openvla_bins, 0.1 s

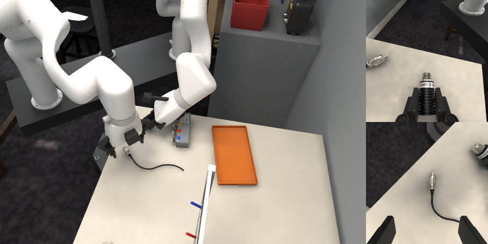R -175 73 909, -7 60 79, 80 -44 40, 89. L -118 -3 1062, -74 48 47, -10 -77 63, 24. Camera 856, 4 -64 -77

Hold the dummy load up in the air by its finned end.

128 128 128 128 128 128 255 131 114 114 118 129 131 1
